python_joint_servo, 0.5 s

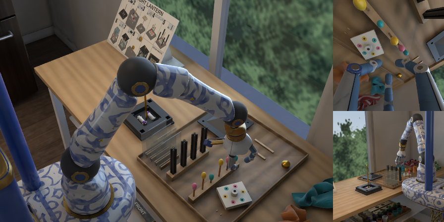R joints 30 26 5 105 5 38 -50, 519 -198 140, 23 -1 -97, 91 35 21, 36, tips 0 -26 147, 22 13 147, -23 13 146. Torso joints 578. Base. Camera -173 -707 1135, 45 58 -68, 79 -61 0
arm.servo_j([0.521, 0.445, 0.081, 1.834, 0.095, 0.656, -0.878])
arm.gripper.move(0.036)
arm.move_thumb(0.000, -0.026, 0.147)
arm.move_index(0.022, 0.013, 0.147)
arm.move_middle(-0.023, 0.013, 0.146)
torso.move(0.578)
base.move(0.000, 0.000, 0.000)

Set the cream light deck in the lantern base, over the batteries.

arm.servo_j([0.670, 0.553, 0.088, 1.903, 0.216, 0.535, -0.931])
arm.move_index(0.022, 0.013, 0.146)
